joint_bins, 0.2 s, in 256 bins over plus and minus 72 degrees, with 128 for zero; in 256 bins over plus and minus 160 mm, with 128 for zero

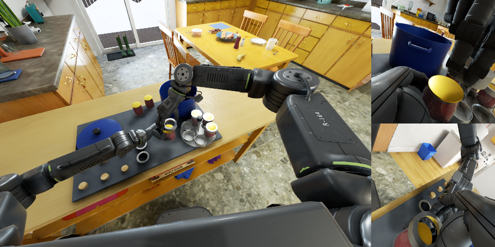R joints 90 24 -95 87 124 -67 -67, 460 17 170, 0 1 -100, -53 85 0, 50, tips 13 7 104, 21 70 105, 5 69 105, -8 36 47, -18 35 43. L joints 44 51 -74 112 44 -15 83, 467 27 88, -12 -86 -50, -99 13 0, 48, tips 12 -9 104, 20 -69 105, 5 -69 105, -8 -36 47, -18 -35 42. Torso joints 720. Base. Camera 130 -9 583, 61 -8 -79, -12 -99 0

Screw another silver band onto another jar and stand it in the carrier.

128 128 128 128 128 128 128 109 128 128 128 128 128 128 128 128 128 128 128 128 128 128 128 126 127 130 129 127 126 128 103 128 128 128 128 128 128 128 128 128 128 128 128 128 128 128 127 128 128 128
